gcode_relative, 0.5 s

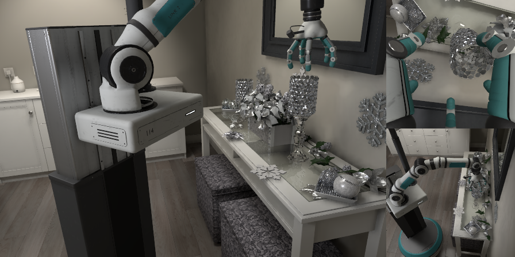R 400 605 410, 6 8 -100, -5 100 7, 130, tips 0 -73 147, 69 -22 147, 43 59 147, -43 59 147, -69 -22 147. Camera 626 -556 558, -52 79 -33, 84 53 -5

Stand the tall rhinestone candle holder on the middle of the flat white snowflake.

G91 G1 X-30.1 Y34.9 Z-7.0 A2.2 B0.4 C0.5 S130.4
